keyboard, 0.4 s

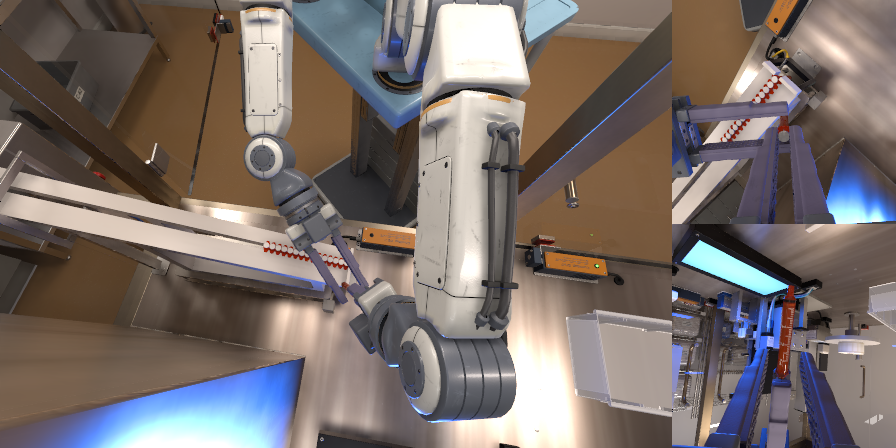R 12 495 90, 51 43 -75, 83 0 56, 30. L 21 472 76, -25 90 37, 50 44 -74, 10. Camera 785, -2 92 38, 100 3 0

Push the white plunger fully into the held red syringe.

R> d3 r5 w61 z5 L> a20 r5 w13 k3 e5 x10
